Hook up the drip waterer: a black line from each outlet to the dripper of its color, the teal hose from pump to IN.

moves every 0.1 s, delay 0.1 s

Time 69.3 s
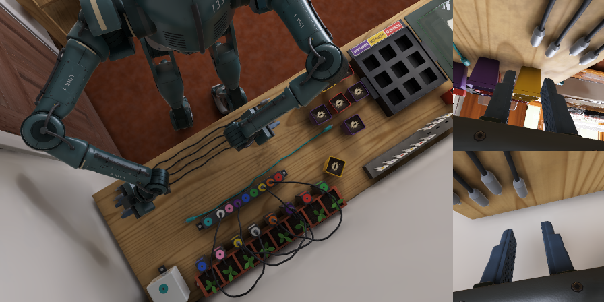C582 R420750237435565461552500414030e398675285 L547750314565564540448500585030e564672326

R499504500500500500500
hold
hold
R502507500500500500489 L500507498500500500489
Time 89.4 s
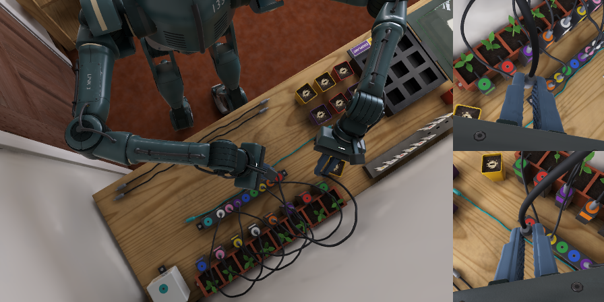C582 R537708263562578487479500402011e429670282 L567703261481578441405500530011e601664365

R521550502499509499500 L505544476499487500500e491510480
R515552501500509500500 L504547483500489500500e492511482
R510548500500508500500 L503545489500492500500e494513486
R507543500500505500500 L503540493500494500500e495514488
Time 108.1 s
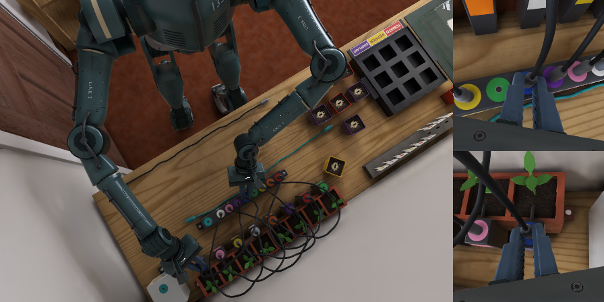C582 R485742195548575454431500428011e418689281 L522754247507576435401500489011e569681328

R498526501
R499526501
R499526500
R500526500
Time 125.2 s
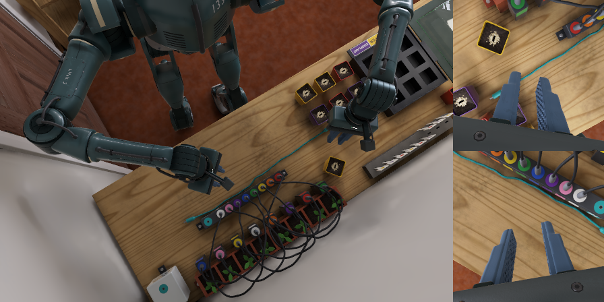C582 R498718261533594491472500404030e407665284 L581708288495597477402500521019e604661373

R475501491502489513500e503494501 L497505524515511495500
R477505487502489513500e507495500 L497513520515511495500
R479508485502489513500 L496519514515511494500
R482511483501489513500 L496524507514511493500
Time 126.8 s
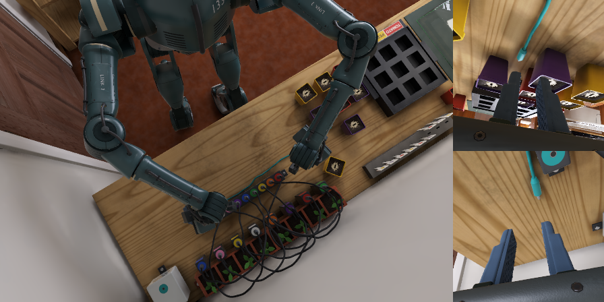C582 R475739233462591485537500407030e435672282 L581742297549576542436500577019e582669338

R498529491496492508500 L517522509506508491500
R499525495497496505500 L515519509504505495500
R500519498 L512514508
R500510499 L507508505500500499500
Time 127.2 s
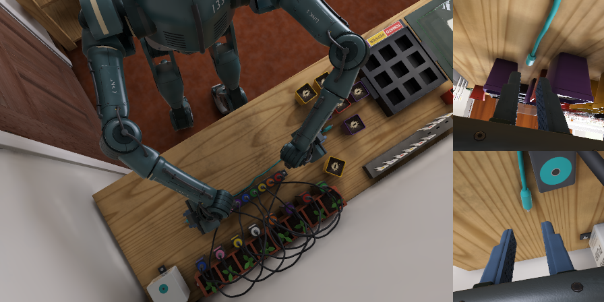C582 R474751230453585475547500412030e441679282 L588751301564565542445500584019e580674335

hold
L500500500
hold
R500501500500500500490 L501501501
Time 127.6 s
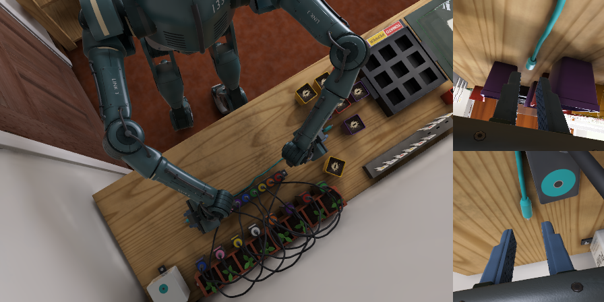C582 R474754229453585475547500412030e442681282 L590753302564564542445500584019e581675336

R499507498 L506507504
R499514497 L511514507500499500500
R500518497500500499500 L514517509
R500517499 L515516509
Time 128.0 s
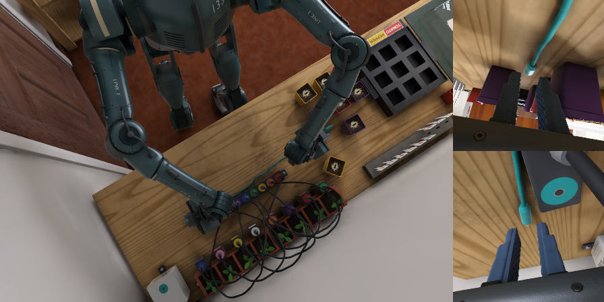C582 R474758229453585475547500412020e442683283 L593757304564564542445500583019e582677337

R500513500500500500500 L513513508e510512508
R500510500e505504501 L510510506e510511507
R500506500 L506506504
R500503500 L503503502
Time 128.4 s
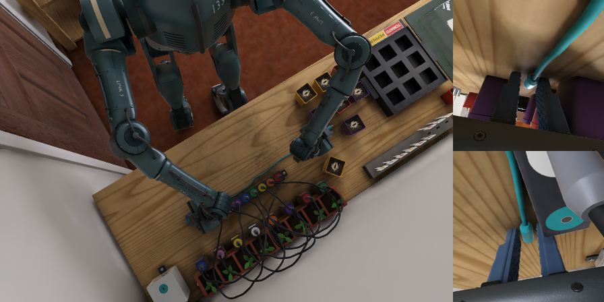C582 R474763228453585475547500412020e444686283 L598762307564564542445500583019e586681340

L502503502
hold
R500503500500500500480 L502503501500500500481
hold
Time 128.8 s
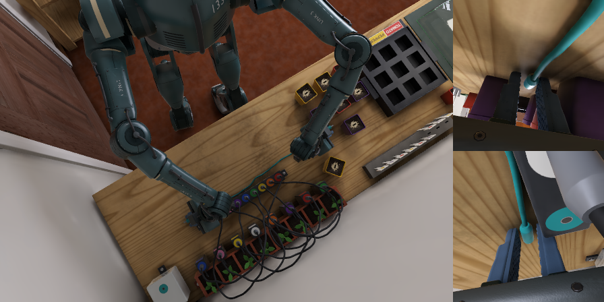C582 R474763228454585475547499412020e444686283 L598762307564564542445500583019e586681340

hold
hold
hold
hold
R495497511 L494495495500500501500
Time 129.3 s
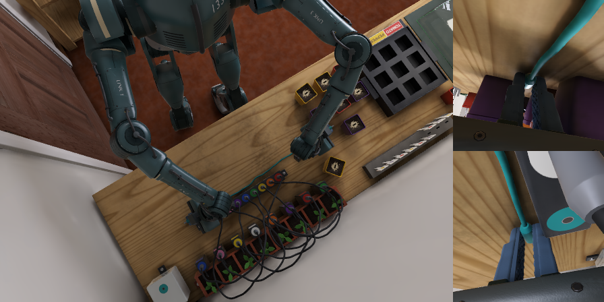C582 R474763228453585475547499412011e444686283 L598762308564564542444500583010e586681340

R489491523501502499500 L485487489
R484482529503506495500 L475476484498498503500
R483477529504511491500 L471471482496496505500
R484475523505514490500e463478499 L470469481494495508500
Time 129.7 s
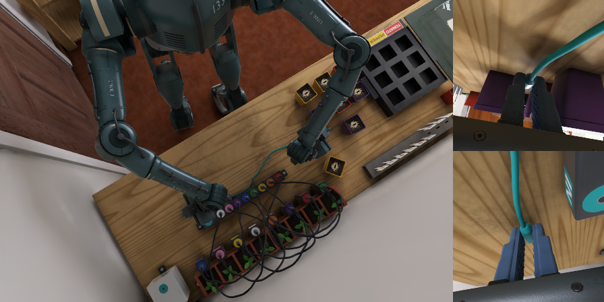C582 R470759236455587477544499410011e434681281 L593757304562566542444500583009e584679338

R485475517505515489500 L469470481493494510500
R486473512504515488500 L468470481492494510500
R485472507504514488500 L468471481492494510500
R485470501503514488500 L467470481492494510500e493484498
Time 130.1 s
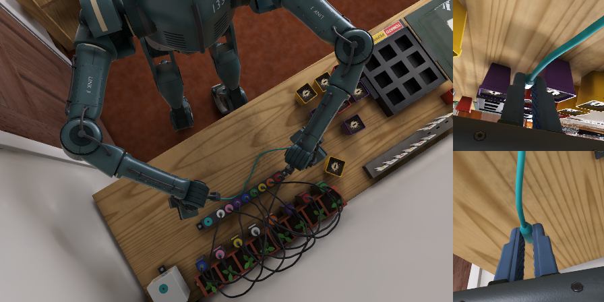C582 R463748244467594491524499403011e418673281 L579744296549578540437500578009e582673337

R486469497502515487500 L467470481491493510500e492484497
R487470493501515487500 L466471482491493510500e492486497
R487470489501514488500 L465472482491493510500
R488471485500514488500 L465472482490493510500
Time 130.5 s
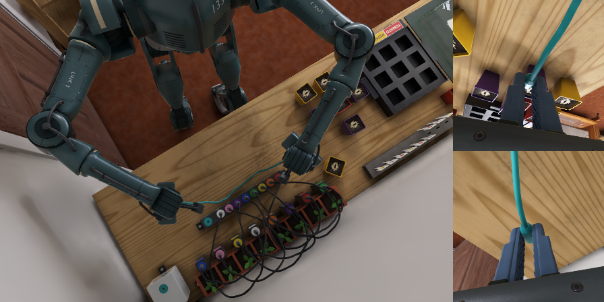C582 R457735243484599499503500400011e404669284 L565731288533588533430500571009e579667336

R489472483499515488500 L465471482490493510500
R490473482498515488500e485493507 L464472482490493510500
R491473480497514488500 L463473480489493509500
R491474478497514488500 L463475479489493509500
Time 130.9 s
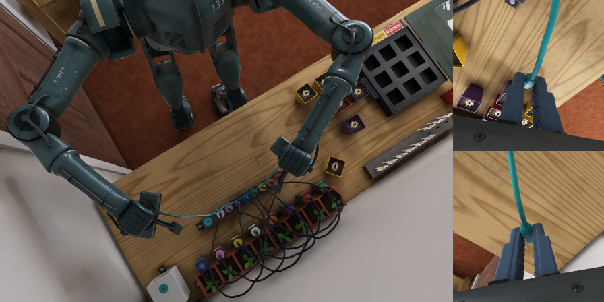C582 R453723236502600500481500402011e397666287 L550719280517596522423500564011e575662334

R492476476496515488500 L462477477489493509500e485489495
R494478474495515488500 L462478476488493508500e484490494
R495480473495514488500 L462480475487493508500e485493494
R497482472494514489500 L462483473487493508500
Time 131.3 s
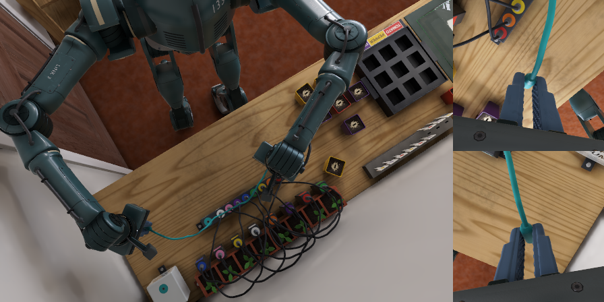C582 R449713226519598492461500408011e393665289 L534709270504600506417500555011e569658332

R499486471493514490500 L462486471488493508500
R501489470493514490500 L462489469487493507500
R502492469493514490500 L463493468487493507500
R504494470492515490500e503501498 L465498467487493507500e478502492
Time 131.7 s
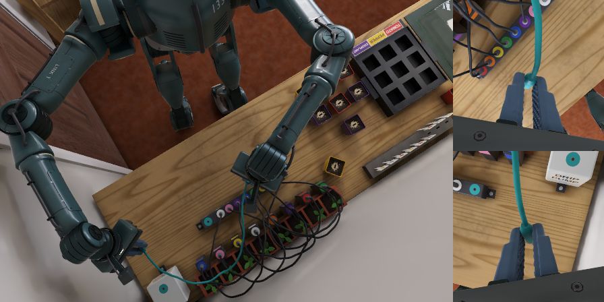C582 R448706214531592478442500418011e393666289 L517703258493599487411500546011e561657328

R505496470491515491500e503501499 L466503466486493507500e479502492
R506498470490515491500e503504497 L468511466486493506500
R506502471490514492500e503506497 L471520469487493505500
R506507472490514492500e503506497 L475529473488494504500
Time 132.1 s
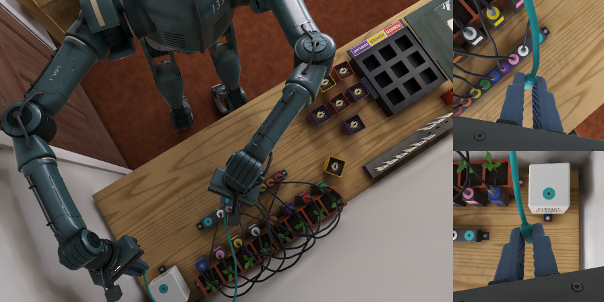C582 R450704201537584460426500433011e395667288 L503704243487593467407499537011e551659324

R506511472489514492500 L480536477488495504500
R506516474489514493500 L485541481489495504500
R506521476488514494500 L489544485490496503500
R505526480488514495500 L493544489491496502500
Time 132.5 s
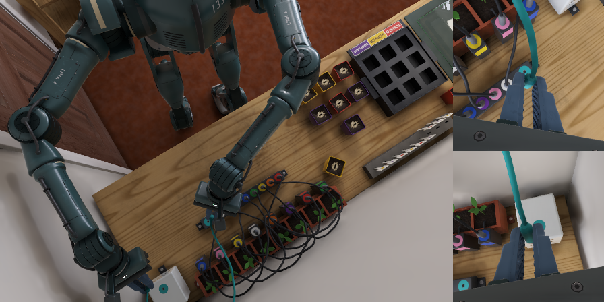C582 R453709189535572440413501450011e396670287 L493718233485585450404499529010e546668321

R505530483487513494500 L494545492491497502500
R505532486488511495500 L496541494493497502500
R504532489491508496500 L498536496496498501500e496517499
R503527493494505498500 L500527497498499501500e495510499
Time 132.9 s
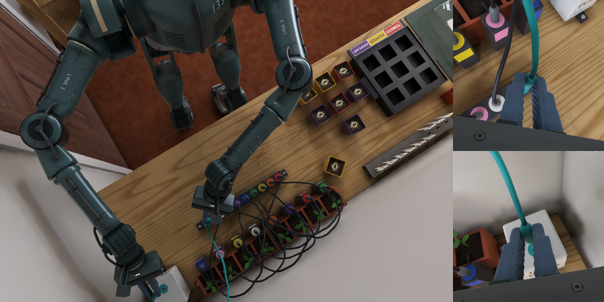C582 R455721181527558423406500467011e399676285 L491736229485578440403500524010e546678320

R502519495 L500519498e497509500
R501510498 L500509500499500500500
L500503501
R500500500
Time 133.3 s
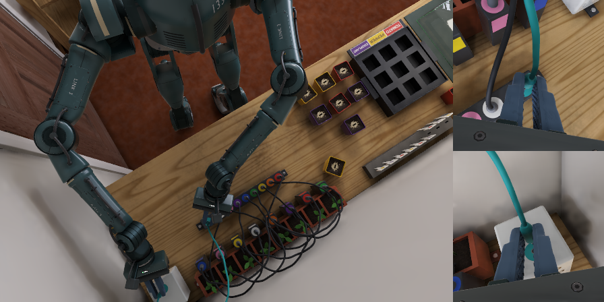C582 R456730179525553419404500471011e402681284 L490745228484577438403499524011e544682319

hold
hold
hold
hold
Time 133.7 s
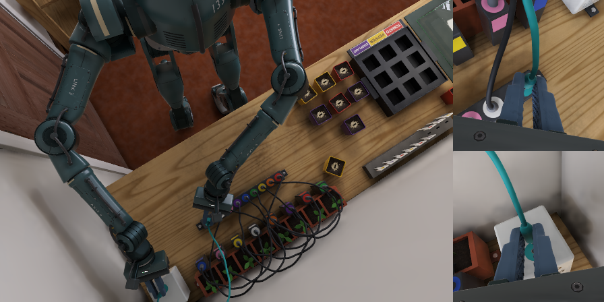C582 R456730179525553419404500471011e402681284 L491745228484576437403500524011e544682319

hold
hold
R500506500 L500506499
R500512501 L499511499
R501514500 L499513499
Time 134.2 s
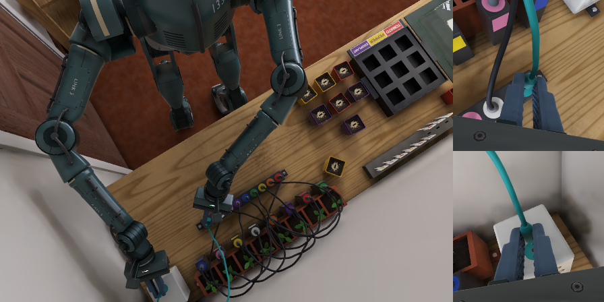C582 R456732179525553419404500471011e402682284 L491747228485576437403500524011e544682319

R500510500e503502499 L500510499
R500509500 L501508500
R500507500 L500507500
R500508500 L500507500501500500500
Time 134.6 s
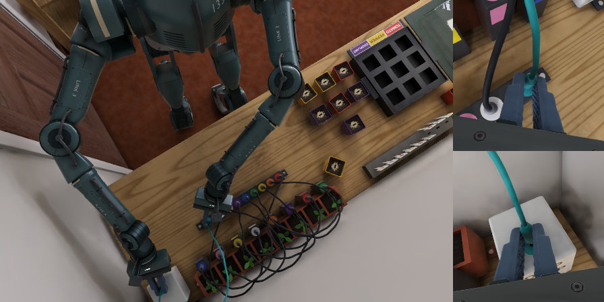C582 R457736179525553419404500471011e404684283 L491751228485576437403500524011e543685319

R499507500501501500500 L500507500
R499507500 L500508500
hold
hold
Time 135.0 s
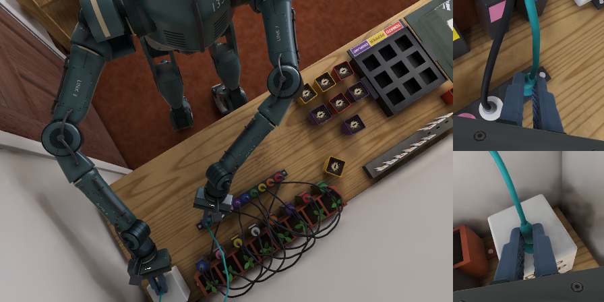C582 R457737179525552418404501471011e404685283 L490751228484576437403500524011e542686319

R500509500 L500509500
R500512500502500501500 L500511500502499499500
R500516500503500501500 L500516500503499499500
R500519500504500501500 L500519500504500499500
R500522500505500502500 L501522500505500499500
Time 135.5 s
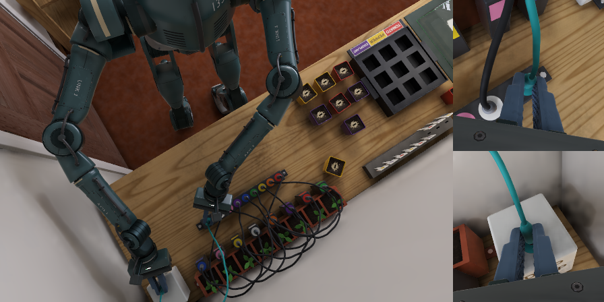C582 R457737179525552418404500471011e405685283 L490752228485576437403500523011e542687319

R500525501 L501525500
R499528501 L501527501505500499500
R499529502 L501529502
R499529502506500502500 L501529502
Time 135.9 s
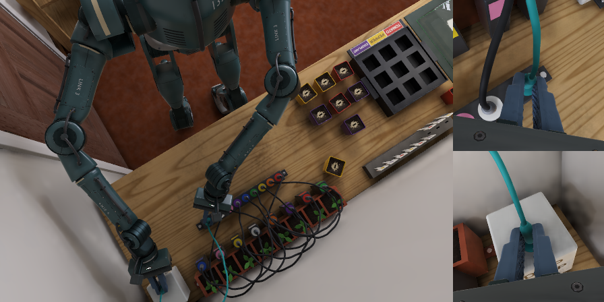C582 R457738179524552418404500471011e406686283 L490753228484576437403500523011e541688319

R499529503 L502526503506500498500
L502526504
R499527504 L502526505
R498524504
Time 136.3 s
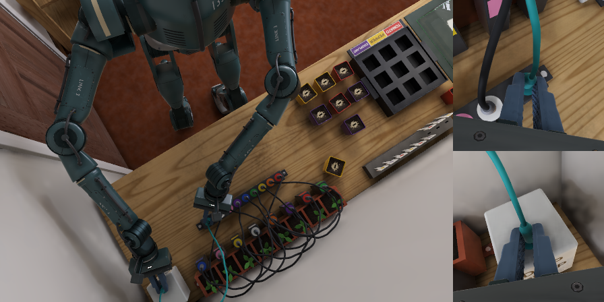C582 R457739179524553419404500472010e406687283 L490753228484576437403500524011e541689319

R498524505 L502526506
hold
hold
R499517502504500501500 L502518503506499499500
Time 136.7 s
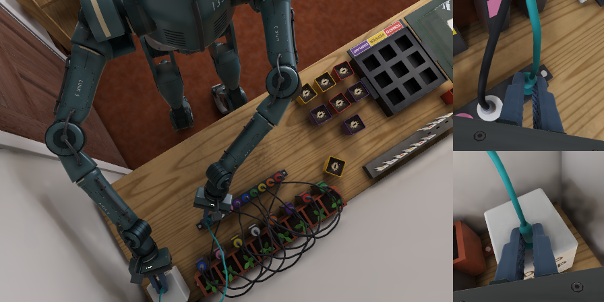C582 R457739179525552418404500471011e405687283 L490754228484575436403500524011e542689319

R500511500503500501500 L501511501504499499500
R500505499502500500500 L501506500503499499500
R500501499501500500511 L501501499501500500511e499494499
R500500499500500500500 Le499495499
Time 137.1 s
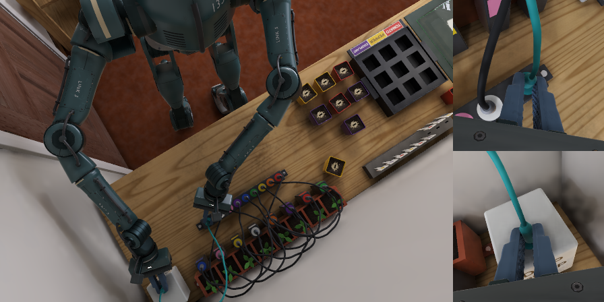C582 R457739179525553419404501471012e404687283 L490754228485576437403500524012e542688319

hold
L499499501
R500499501 L500498502
R498493509e489493503 L502490507
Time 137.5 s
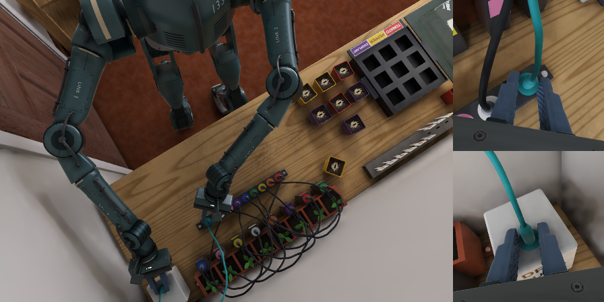C582 R457739179525553419404500471022e404687283 L490753228484576437403500524022e542687319

R495486518 L504479515
R493479527 L508469523
R494476534 L510464529501499500500
R496475537503499501500 L512464531503495499500
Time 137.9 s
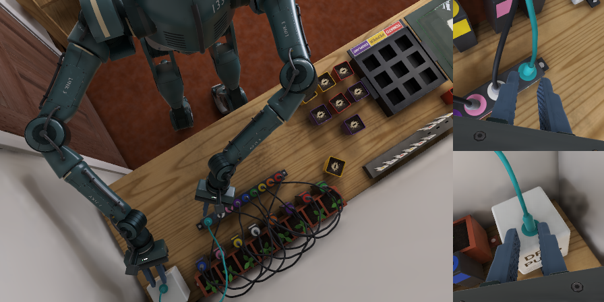C582 R454732188525553419404500471022e396683286 L493744235485576437403500523022e549679320

R498477537507497502500e477477513 L512468530505490499500e515468509
R499480536511496504500 L513472528507486499500e508471508
R500484534514495505500 L514476526509484499500e504476507
R503487533515494505500 L515480525509484500500e504479507
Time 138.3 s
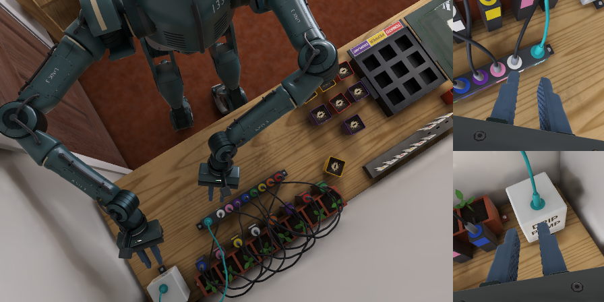C582 R454723203525562426405500468022e385675292 L498730248495581441400500508022e557665324

R505487534515494506540 L515481526509484500540
R505488535515494506540 L516481527509484500540
R506489535515494506540 L517482527509484501540
R508491534514495506540 L518484526509484502540
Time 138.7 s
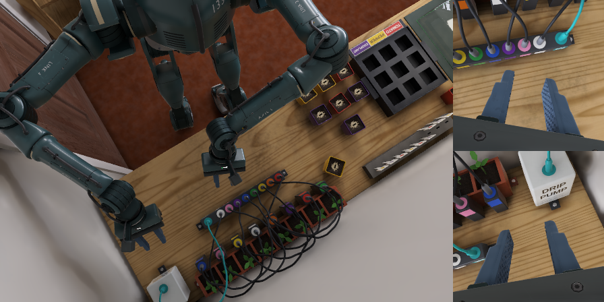C582 R455717218525578443409500460041e382668294 L505721259508588452401500484037e560657328

R510491534514495507540 L519485526509484502540
R511493534514495507540 L519486527509485502540e511486512
R511494534514494507540 L520487527508485502540
R511495531512495507537e511488497 L519490525507486503540
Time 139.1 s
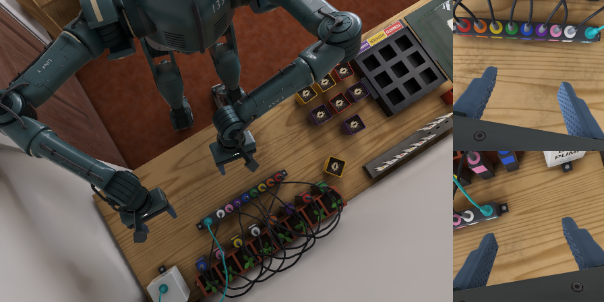C582 R459714233521590462412500453077e385664294 L513715270514593466408500462073e564651332

R511496528510496506500e512488497 L518492523506488503532
R509498523506498504500 L516493518504492502500
R507499517503499502500 L512495514502496501500
R504499508 L506498508
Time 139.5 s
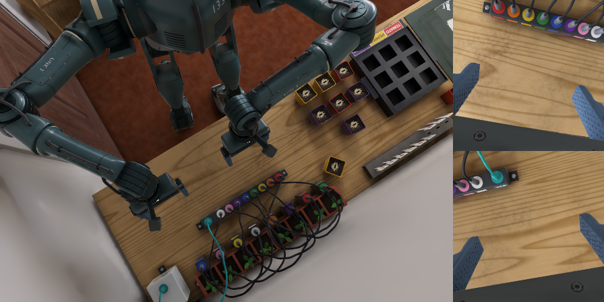C582 R464712244515595474414500448110e389660293 L520711279515596475415500448109e571648338

R501500502
hold
hold
hold
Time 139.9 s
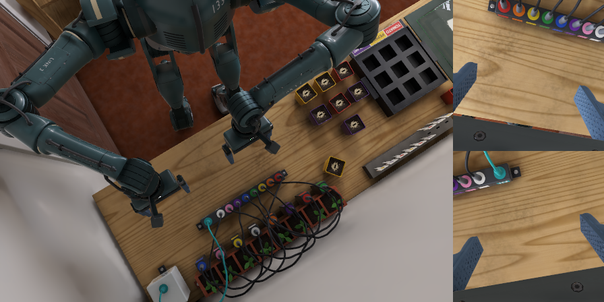C582 R464712245515596475415500448110e389659293 L521711281515596475415500447110e573648339

hold
hold
L500500500
hold
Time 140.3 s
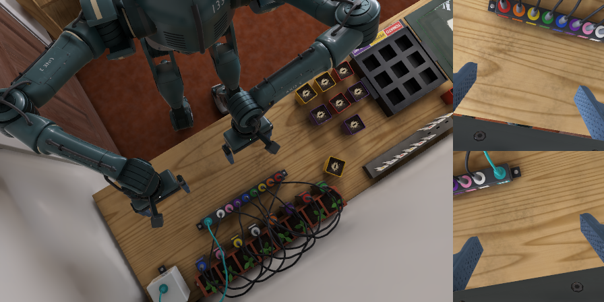C582 R464712245515595475415500448110e389659293 L521711281515596475415500447110e573648339

hold
hold
hold
hold
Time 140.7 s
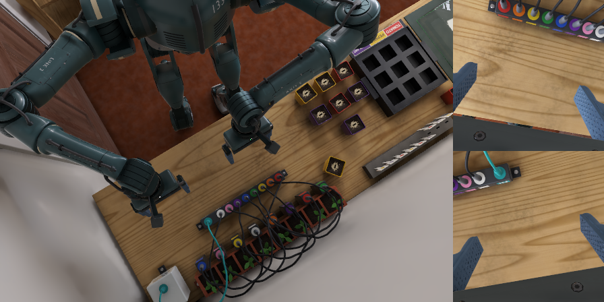C582 R464712245515595475415500448110e389659293 L521711281515596475415500447110e573648339

done
